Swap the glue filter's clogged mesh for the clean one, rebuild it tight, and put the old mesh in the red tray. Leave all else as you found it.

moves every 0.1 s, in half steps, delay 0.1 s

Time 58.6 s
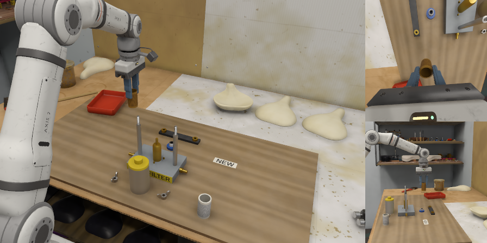C533 R457627487500600499461500408032e438541400

R426512590
R428512589
R426516588501500501500
R428520586
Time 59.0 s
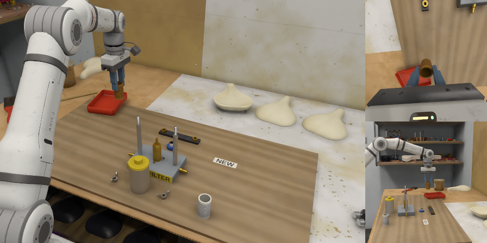C533 R440630508500600499461499408032e432557419

R433530581
R445542569
R463544545
R480538523
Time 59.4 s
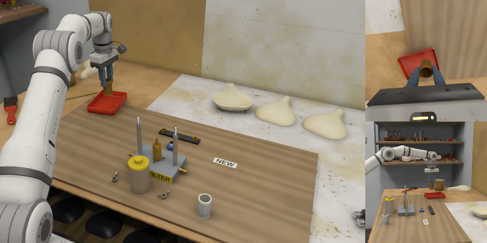C533 R427637523500600499461499408032e427574431

R493520507
hold
hold
hold
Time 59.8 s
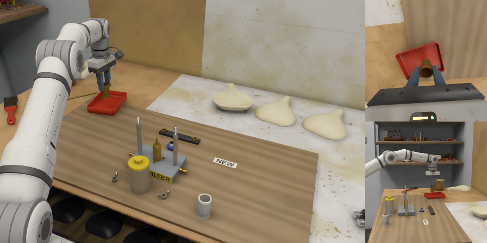C533 R425641525500600500461500408032e426575432

hold
hold
R501516504
R503534508
R503546508
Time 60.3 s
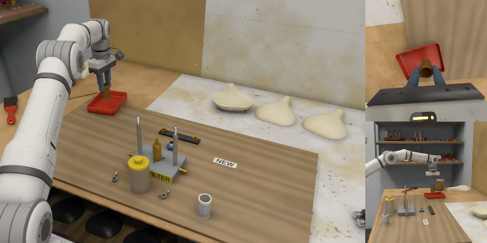C533 R426644526500600500461500408032e426577433

R501544501
R500532500
R500520500
R500510500
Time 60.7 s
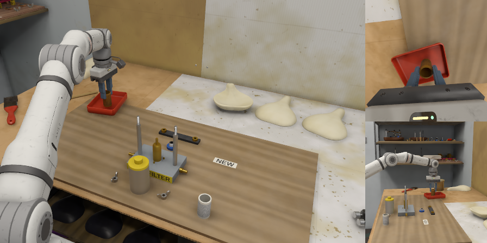C533 R426651526500600500461500408032e427579434

hold
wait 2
R500502500
R500504500
R500508500
